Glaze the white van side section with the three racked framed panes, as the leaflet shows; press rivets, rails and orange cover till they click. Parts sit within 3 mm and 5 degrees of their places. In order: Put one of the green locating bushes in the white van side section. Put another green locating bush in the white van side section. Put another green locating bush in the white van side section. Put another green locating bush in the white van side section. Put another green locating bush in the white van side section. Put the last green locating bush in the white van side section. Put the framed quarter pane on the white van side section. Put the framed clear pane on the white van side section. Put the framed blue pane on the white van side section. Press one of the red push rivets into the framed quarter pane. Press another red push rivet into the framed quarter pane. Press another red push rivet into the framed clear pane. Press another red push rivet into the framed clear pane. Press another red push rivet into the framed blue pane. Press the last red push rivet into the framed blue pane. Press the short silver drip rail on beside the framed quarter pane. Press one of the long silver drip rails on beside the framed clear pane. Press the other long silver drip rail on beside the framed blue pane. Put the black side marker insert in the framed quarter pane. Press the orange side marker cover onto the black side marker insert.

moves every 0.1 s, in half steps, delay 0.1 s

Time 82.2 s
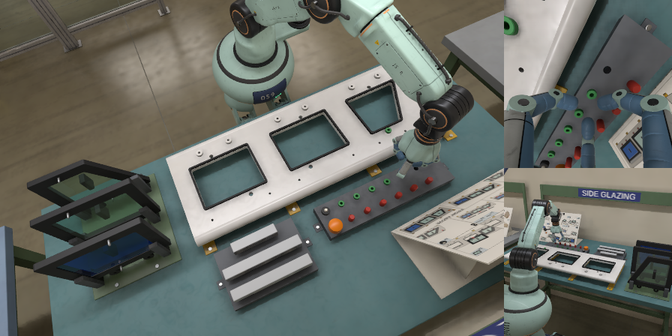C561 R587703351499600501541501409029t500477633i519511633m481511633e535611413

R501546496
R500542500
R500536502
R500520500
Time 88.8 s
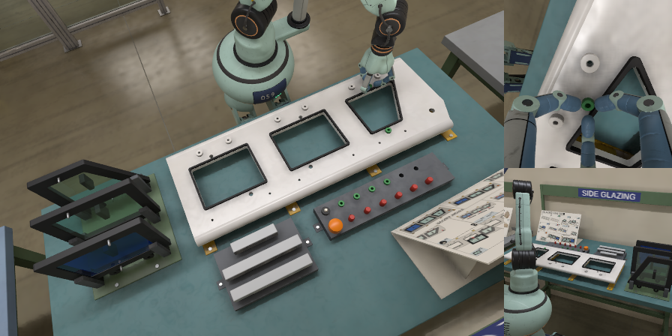C561 R577700429500600500541500409025t500480633i517510633m483510633e518576450

R498484418
R500494400
R500500398
R500500398
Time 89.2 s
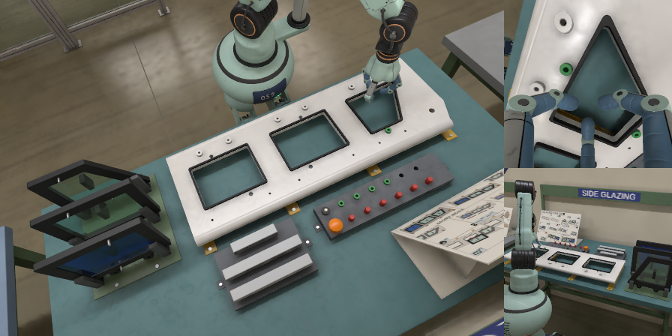C561 R577697411500600501541501409029t500478633i520511633m480511632e520579443

R500500398
R500502398
R500502398
R500500398
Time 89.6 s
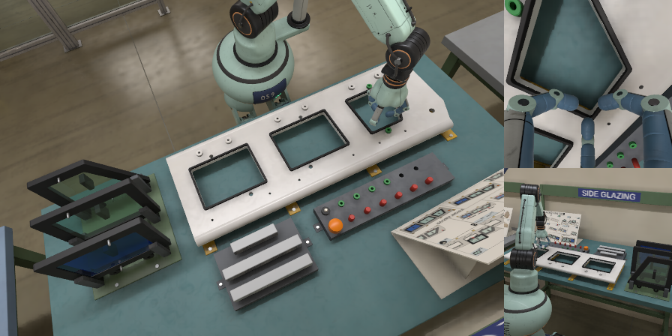C561 R576697389500600501541501409029t500478633i520511633m480511632e523585433

R500500398
R499502396
R500502398
R498502400
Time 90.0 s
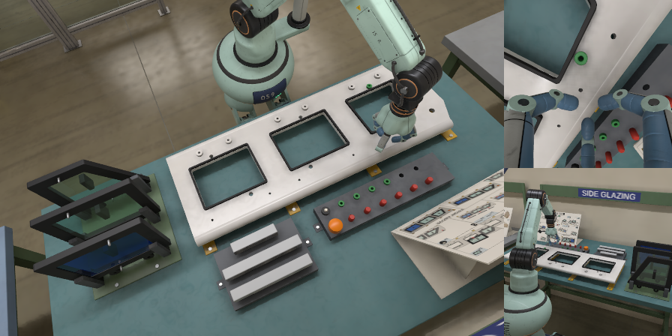C561 R576697366500600501541501409029t500478633i520511633m480511632e526595422

R498506402
R499524422
R501542449
R501548475
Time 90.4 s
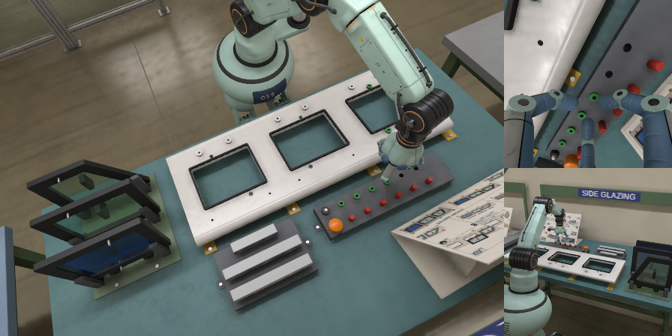C561 R576701348500600501541501409029t500478633i520511633m480511632e529607412

R500548492
R500544500
R500538500
R500522500
